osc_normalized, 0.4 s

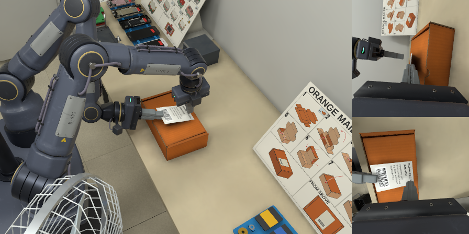R 557 -77 123, 9 10 -99, 100 -3 8, 0. L 460 -45 105, 92 -31 -23, -24 1 -97, 0. Base. Camera 149 -735 977, 31 57 -76, 90 -44 3

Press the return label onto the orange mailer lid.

[-0.012, 0.145, -0.192, -0.086, 0.076, -0.001, 0.99, 0.002, 0.008, -0.060, -0.007, 0.006, -0.020, 0.91, 0.000, 0.000, 0.000]
